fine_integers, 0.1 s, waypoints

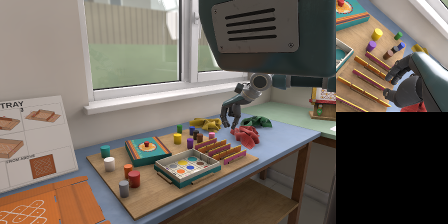R 397 -346 142, 2 1 -100, 100 1 2, 13, tips 15 33 125, 23 61 125, 6 61 125, -10 40 66, -21 39 60. Base. Camera -124 330 422, 78 -56 -26, -58 -81 -1
39743,-34625,14238,22036,22206,331,1338,1506,3262,12455,2340,6076,12502,602,6123,12545,-966,3979,6630,-2145,3904,5968,0,0,0

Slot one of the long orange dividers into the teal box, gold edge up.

39709,-34654,11405,22140,22245,380,1314,1509,3271,12455,2391,6119,12484,600,6067,12563,-979,3990,6611,-2129,3905,5964,33,-6,0
